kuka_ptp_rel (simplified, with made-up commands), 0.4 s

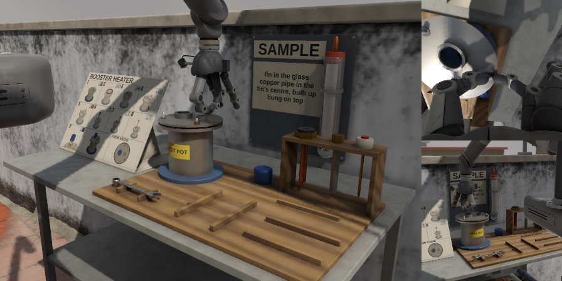R joints -22 59 -6 64 -12 68 -16, 723 234 180, 0 0 -100, 97 24 0, 7, tips 0 -18 159, 30 115 164, 0 13 160, -30 116 164. Torso joints 905. Base. Camera -30 -565 385, 67 70 -26, 72 -69 0

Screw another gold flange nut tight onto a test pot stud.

PTP_REL {A1 -1.53, A2 0.07, A3 -3.06, A4 0.23, A5 3.20, A6 0.02, A7 12.68}
GRIP(0.0)
SET_thumb({thumb_x 0.0, thumb_y 2.0, thumb_z -1.0})
SET_index({index_x 0.0, index_y -2.6, index_z 2.4})
SET_middle({middle_x 0.0, middle_y -3.0, middle_z -2.0})
SET_ring({ring_x 0.0, ring_y -3.3, ring_z 2.2})
